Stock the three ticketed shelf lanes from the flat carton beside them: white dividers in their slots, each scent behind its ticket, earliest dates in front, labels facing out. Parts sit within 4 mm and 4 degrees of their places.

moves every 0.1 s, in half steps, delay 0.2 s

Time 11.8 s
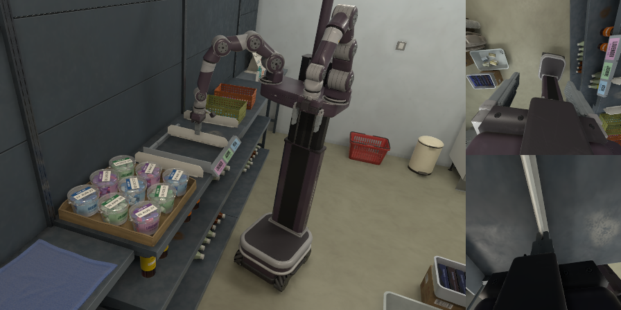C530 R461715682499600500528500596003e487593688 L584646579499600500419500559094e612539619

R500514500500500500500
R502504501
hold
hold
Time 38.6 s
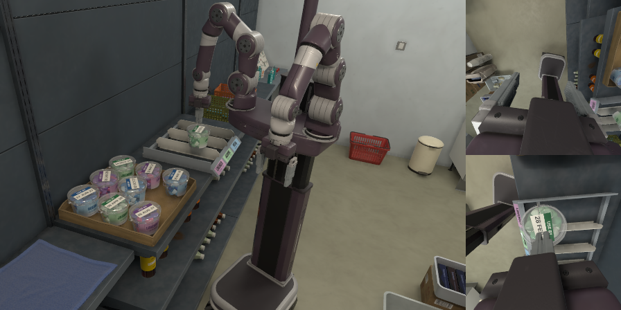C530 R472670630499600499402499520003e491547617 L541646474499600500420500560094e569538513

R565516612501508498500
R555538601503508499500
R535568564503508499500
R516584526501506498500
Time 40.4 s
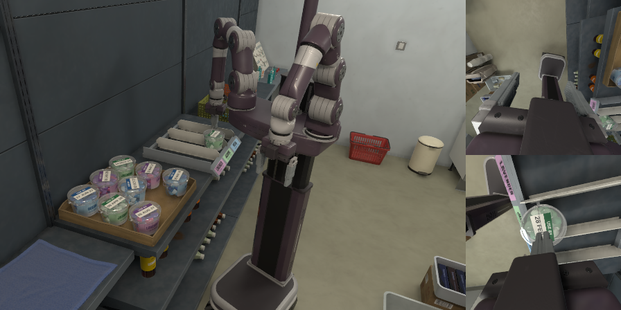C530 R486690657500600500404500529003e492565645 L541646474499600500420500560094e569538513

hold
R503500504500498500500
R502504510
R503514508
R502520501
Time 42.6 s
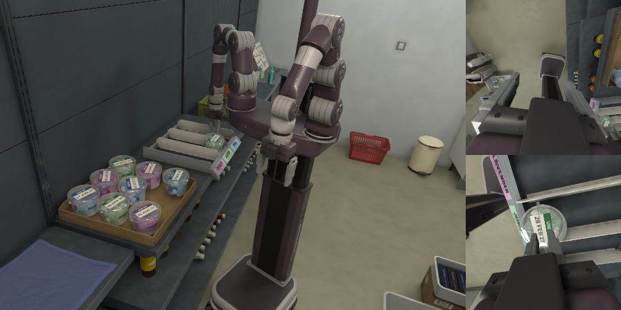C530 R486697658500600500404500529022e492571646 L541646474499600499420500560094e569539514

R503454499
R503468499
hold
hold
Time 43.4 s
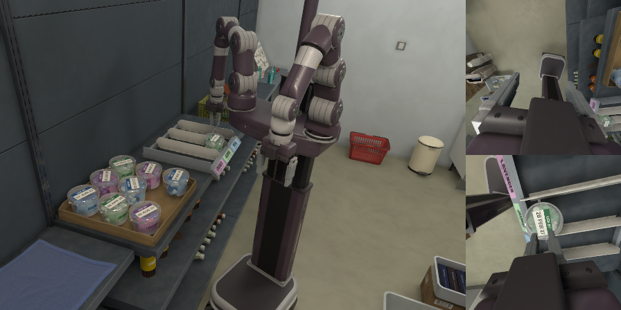C530 R486687658500600500404500529022e494563641 L541646474499600499420500560094e569539514

hold
hold
B504502500
B515507501
B529514501
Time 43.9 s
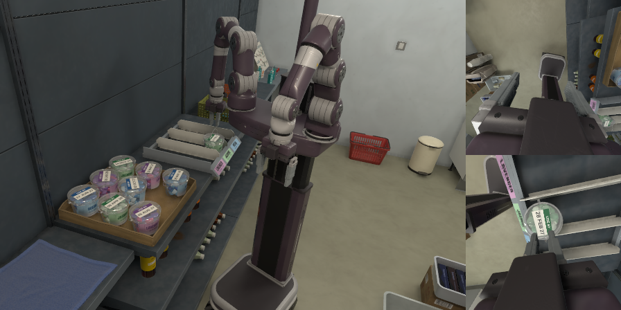C530 R486687658500600500404500529022e494563641 L541645474499600499420500560094e569539513

B538518501
B538518501
B530514502
B515507501
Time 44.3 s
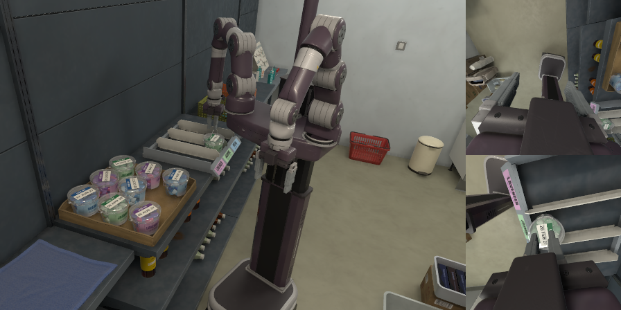C530 R482687642500600500404500528022e490563625 L538646458499600500420500560094e566539497

hold
hold
R503504517497500501500
hold
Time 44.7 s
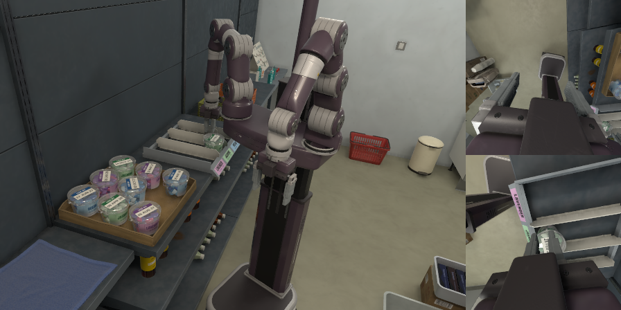C530 R482687639500600500404500528022e490563622 L538645455499600499420500560094e566538495

hold
hold
hold
hold
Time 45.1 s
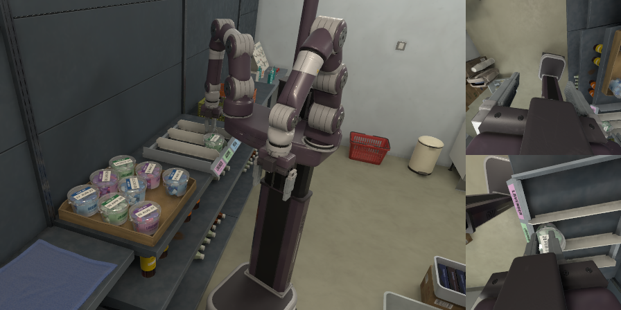C530 R481687638500600500404500528022e490563622 L538646454500600500420500560094e566539494

R504500506
hold
R495500493
R479498479
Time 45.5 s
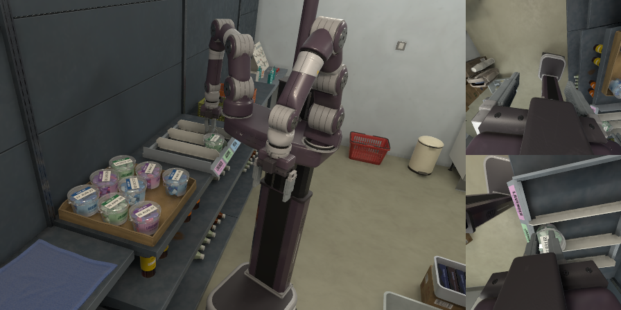C530 R482687639500600500404500528022e490563622 L538645455499600499420500560094e566539494

R459500460500498500540
R442502445500496500540
R428506433500496500540
R416510425500496500533
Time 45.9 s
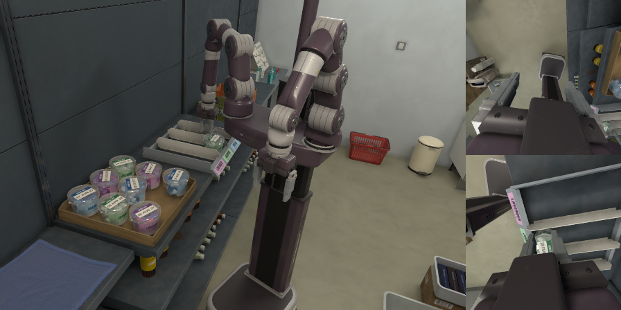C530 R474688631500600500404500527061e483563618 L538646454499600499420500560094e566539494

R410514420499494502500
R409516417499494502500
R409516417499494502500
R409518417
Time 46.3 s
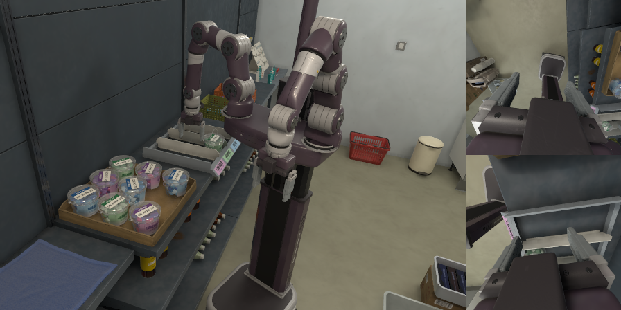C530 R455691616501600501403501523094e469566606 L538646454499600499420500560094e566539494

R411518418494496499500
R412518416480496495500
R416516416469496491500
R428512424463496489500
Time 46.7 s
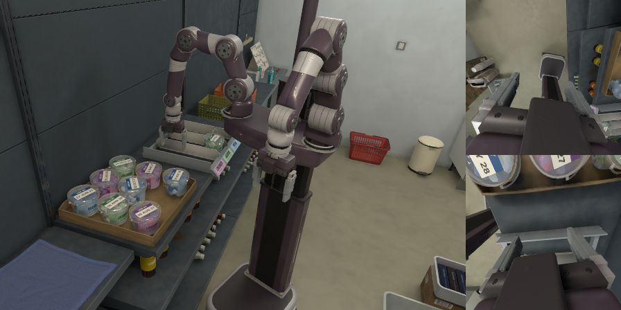C530 R436695598504600496402504520094e456572595 L538646454499600500420500560094e566539494

R443508439465496489500
R463504457472498493500
R481500475481500497500
R493498488
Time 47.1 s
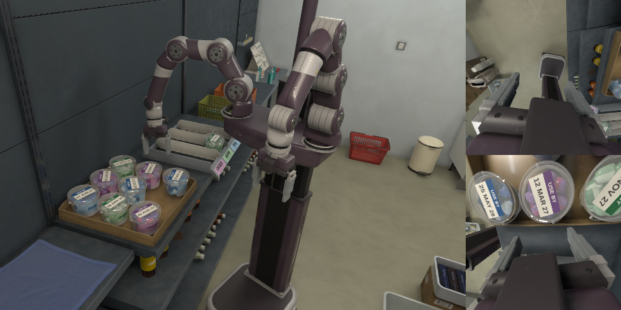C530 R424697585512596475403516515094e449581593 L537646454500600500420500560094e566539494

R497498496496500500500
R501498498
hold
R500498500
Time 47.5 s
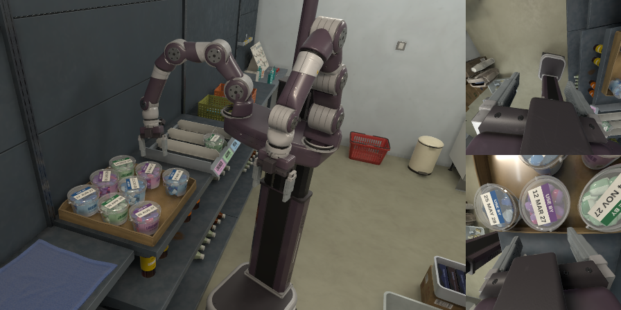C530 R423697583513595470403518514094e448582593 L538646454499600500420500560094e566539494

hold
hold
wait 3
R504496500
hold
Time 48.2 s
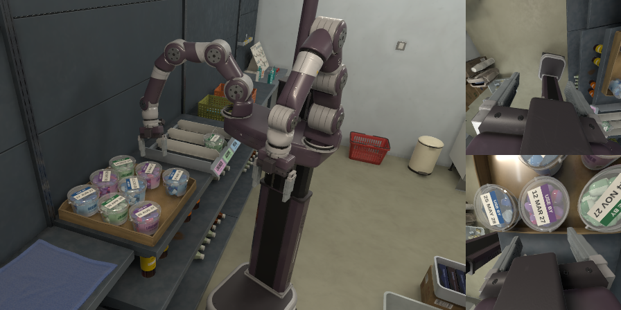C530 R422697583513595470403518515094e448583593 L537646454500600500420500560094e566539494

hold
R504498500
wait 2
R503510499
R503526499
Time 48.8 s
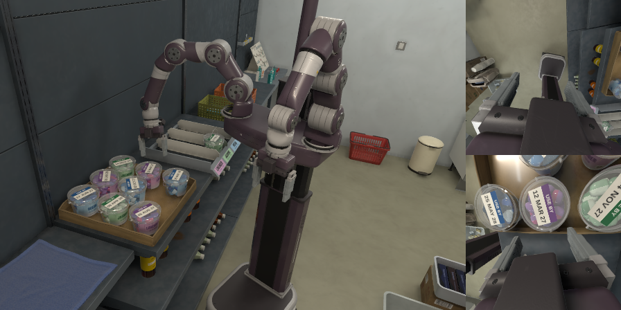C530 R423697583513595470403518515094e448582593 L537646454500600500420500560094e566539494

R504542497
R505554498
R505560498
R505558498
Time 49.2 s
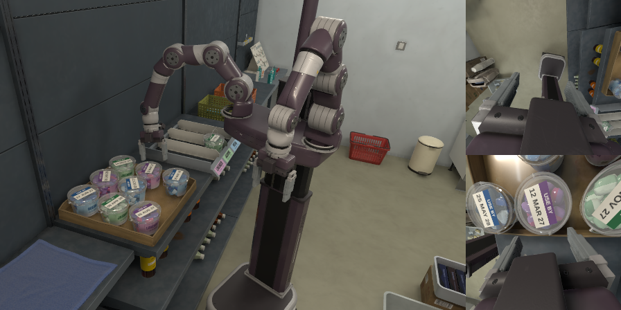C530 R423706583513594470403518514094e446590594 L537646454499600500420500560094e566539494

R508536493
R511510487
R508482488
R500460491
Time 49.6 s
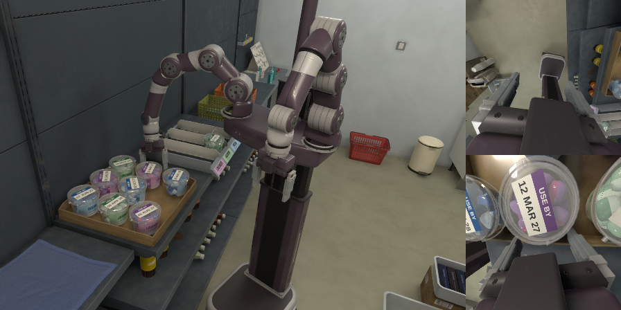C530 R424714581513594470403518514094e444597593 L537646454500600500420500560094e566539494

R500452496
R507452499
R512460499
R512470499502498501500
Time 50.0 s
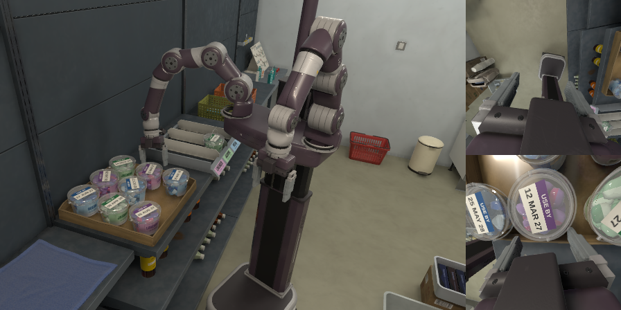C530 R424705580513595470403518515094e446589592 L537646454500600500420500560094e566539494

R493486492514492507500
R469498482529488514500
R463504457538484519500
R477504433539484519500
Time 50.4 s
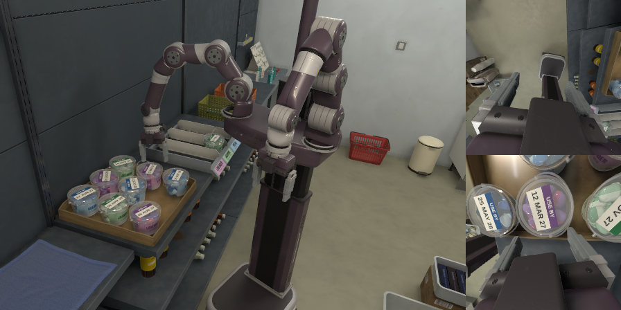C530 R422702578509598481401511512094e447584586 L538646454500600499420500560094e566539494

R500486437526488515500
R520466463
R535460488
R542466501
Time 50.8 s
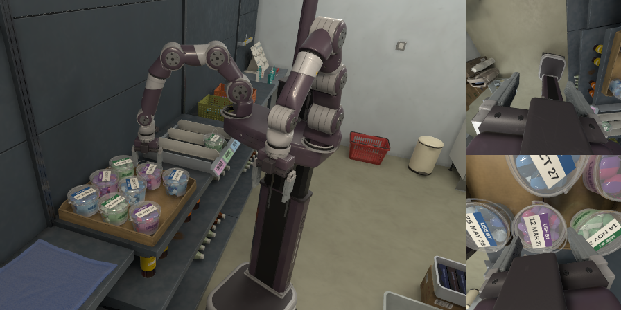C530 R420700567500600500400500504094e449579571 L537646454500600500420500560094e566539494

R532476502
R513486500500500500466
R487496498
R467504499500500500460
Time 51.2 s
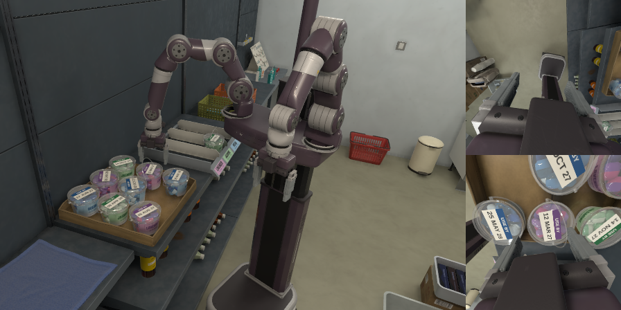C530 R426695567499600500400499505080e452573571 L538646454499600499420500560094e566539494

R471504504500500500460
R489500504500500500460
hold
hold
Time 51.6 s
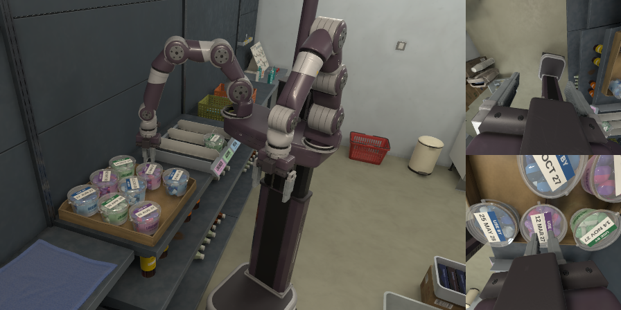C530 R420696567500600500400500504003e450575571 L537646454500600500420500560094e566539494

hold
hold
hold
hold
R502474501
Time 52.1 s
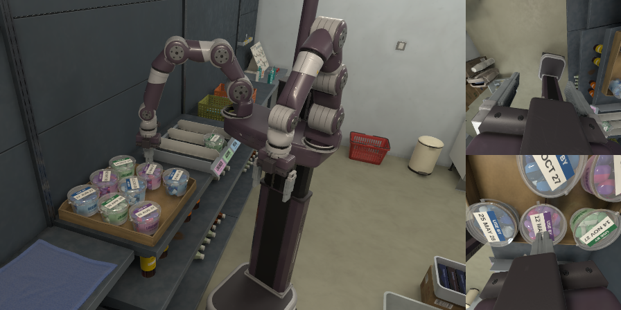C530 R421696567500600500400500504003e450575571 L537646454500600500420500560094e566539494

R502444501
R502410501500504500500
R508390506498506499500
R533396532498508499500
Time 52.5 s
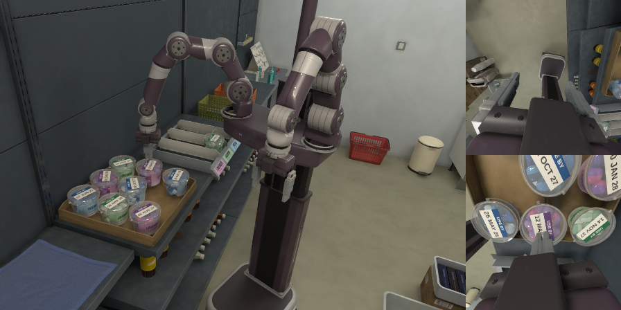C530 R420686567500600500400500505003e455568572 L537646454500600500420500560094e566539494

R561422561500508500500
R583456585501508498500
R593482597501508498500
R597496601501510498500
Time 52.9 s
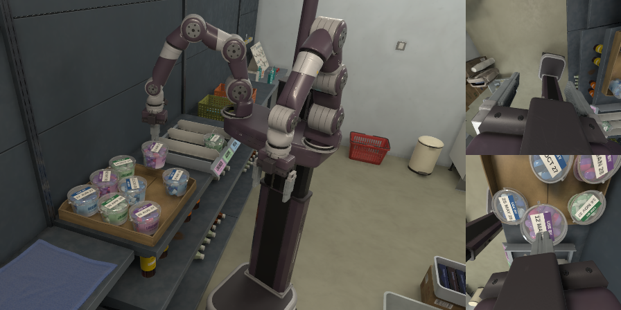C530 R431670578499600500401499511003e468553579 L538646454500600500420500560094e566539494

R598498600501510498500
R598498600501508498500
R598496600503508499500
R598496600501508498500
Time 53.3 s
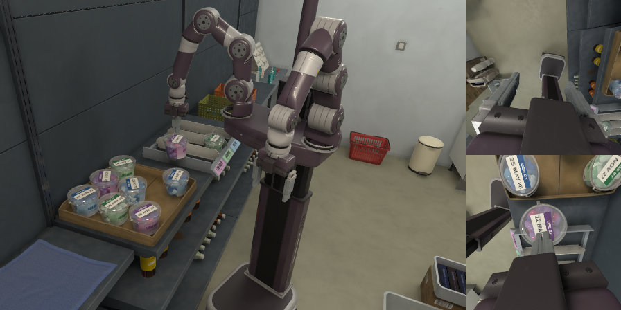C530 R450670599500600499402500517003e478549591 L537646454500600500420500560094e566539494

R598500600500508500500
R592516594501510498500
R580538582501510498500
R551566550501508498500
